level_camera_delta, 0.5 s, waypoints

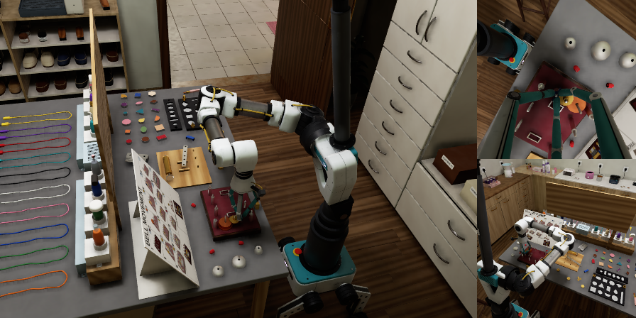R 76 1161 986, 2 100 -3, -95 1 -31, 6, tips 0 -10 198, 9 5 198, -7 4 198. Base. Camera 1228, 4 67 74, 100 -6 0

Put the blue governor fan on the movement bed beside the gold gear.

R500503500500500500503t500499500i502501500m499501500 B500500500
